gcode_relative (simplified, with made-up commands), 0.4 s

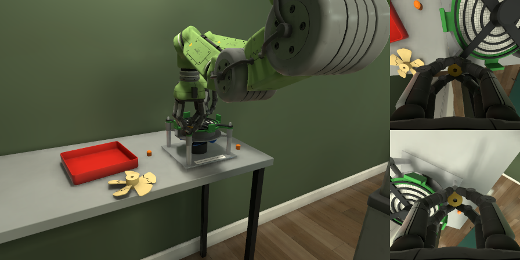R 603 -66 957, 0 0 -100, 36 -93 0, 3, tips 19 -10 146, 18 10 145, -18 8 146, -18 -6 146. L 453 111 957, 0 0 -100, -22 -98 0, 0, tips 19 6 146, 18 -7 146, -18 -6 145, -18 7 145. Base. Camera -171 519 1205, 78 -54 -32, -56 -83 2

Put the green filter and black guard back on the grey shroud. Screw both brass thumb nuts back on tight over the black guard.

T1 G91 G1 X-0.5 Y0.3 Z0.0 A0.0 B0.3 C-47.5 S0.0
T1 M100 (thumb) 0.4 3.8 -1.6
T1 M100 (index) 0.0 -5.5 -2.2
T1 M100 (middle) 0.0 -5.5 -2.6
T1 M100 (ring) 0.0 5.6 -2.5
T2 G91 G1 X-0.2 Y-0.6 Z0.1 A0.0 B0.0 C-47.7 S0.0
T2 M100 (middle) 0.0 1.6 -0.4
T2 M100 (ring) 0.0 -1.6 -0.9
